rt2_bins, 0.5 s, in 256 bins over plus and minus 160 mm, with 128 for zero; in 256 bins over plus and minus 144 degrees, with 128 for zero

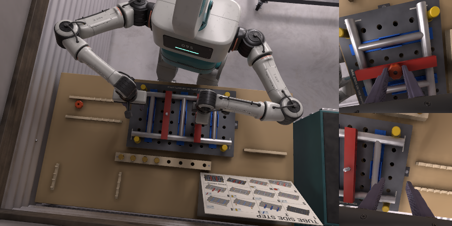R 404 -156 949, 0 0 -100, 21 -98 0, 55. L 355 134 926, 0 0 -100, 99 16 0, 35. Base. Camera 659 95 2110, -23 -8 -97, -30 95 -1

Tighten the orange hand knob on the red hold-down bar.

0 128 128 128 128 128 128 146 128 128 128 128 128 74 255 128 128 128
